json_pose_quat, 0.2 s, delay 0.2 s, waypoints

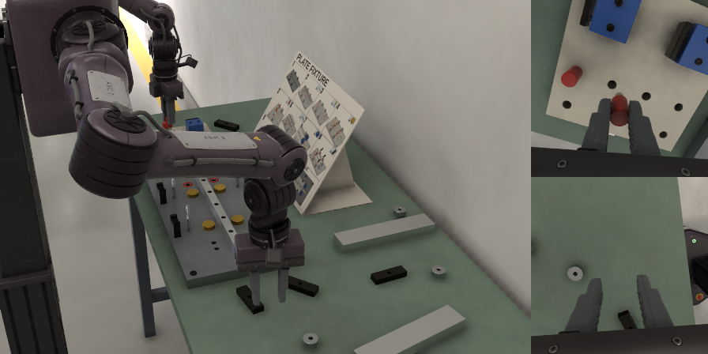R 297 -411 167, 0 0 -100, -99 17 0, 34. L 311 473 103, 0 0 -100, 26 -96 0, 17. Base. Camera -20 -1312 963, 28 82 -50, 95 -33 0
{"right": {"position": [0.297, -0.411, 0.167], "rotation": [0.002, 0.646, -0.764, 0.000], "gripper": 0.034}, "left": {"position": [0.311, 0.473, 0.103], "rotation": [0.002, 0.991, 0.133, 0.002], "gripper": 0.017}, "base": [0.000, 0.000, 0.000]}

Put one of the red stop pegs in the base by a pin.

{"right": {"rotation": [0.001, 0.649, -0.761, -0.002]}, "left": {"position": [0.309, 0.427, 0.111], "rotation": [0.000, 0.992, 0.127, 0.002], "gripper": 0.000}}
